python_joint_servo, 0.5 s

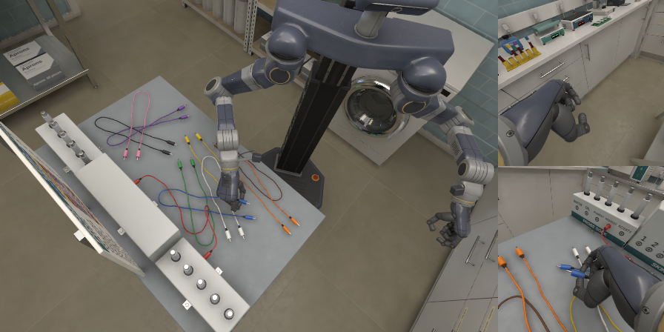R joints 88 45 -90 112 50 -63 34, 457 -234 48, 4 42 -90, 99 -13 -2, 2, tips 18 34 106, 18 58 108, 6 45 63, -10 41 57, -22 41 51. L joints 101 63 -81 113 59 -65 51, 443 399 130, 24 -35 -91, -82 -57 0, 9, tips 17 -30 106, 18 -65 108, 7 -43 74, -10 -40 66, -21 -39 60. Torso joints 581. Base. Camera 817 -222 982, -48 -2 -88, -21 97 10
right.servo_j([1.544, 0.779, -1.574, 1.959, 0.881, -1.097, 0.588])
right.gripper.move(0.002)
right.move_thumb(0.018, 0.034, 0.106)
right.move_index(0.018, 0.058, 0.108)
right.move_middle(0.006, 0.045, 0.063)
right.move_ring(-0.010, 0.041, 0.057)
right.move_little(-0.022, 0.041, 0.051)
left.servo_j([1.757, 1.106, -1.414, 1.973, 1.021, -1.133, 0.890])
left.gripper.move(0.009)
left.move_thumb(0.017, -0.030, 0.106)
left.move_index(0.018, -0.065, 0.108)
left.move_middle(0.007, -0.043, 0.074)
left.move_ring(-0.010, -0.040, 0.066)
left.move_little(-0.021, -0.039, 0.060)
torso.move(0.581)
base.move(0.000, 0.000, 0.000)

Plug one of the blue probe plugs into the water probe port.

right.servo_j([1.404, 0.777, -1.434, 2.026, 0.605, -1.300, 1.041])
right.gripper.move(0.000)
right.move_thumb(0.018, 0.038, 0.104)
right.move_index(0.020, 0.052, 0.106)
right.move_ring(-0.011, 0.043, 0.056)
right.move_little(-0.021, 0.041, 0.051)
left.move_index(0.017, -0.064, 0.108)
